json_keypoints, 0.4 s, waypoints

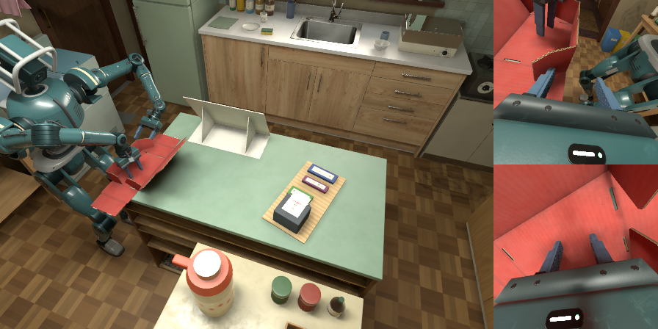R 407 9 876, 13 -1 -99, -26 -96 -2, 52. L 314 204 898, -7 -90 -42, -100 7 0, 75. Base. Camera 1269 -648 1945, -25 62 -74, 93 37 -1
{"right": {"points": [391.0, 10.8, 995.3, 416.5, 43.7, 877.1, 397.7, -25.4, 875.6]}, "left": {"points": [321.9, 312.6, 948.7, 266.5, 207.6, 898.0, 361.4, 200.8, 897.8]}, "base": [0.0, 0.0, 0.000]}

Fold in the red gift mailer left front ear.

{"right": {"points": [390.8, 8.9, 987.2, 416.4, 43.5, 869.6, 397.7, -25.5, 867.0]}, "left": {"points": [334.5, 272.7, 948.6, 284.1, 165.5, 897.2, 379.4, 163.1, 897.2]}, "base": [0.1, 0.0, 0.000]}
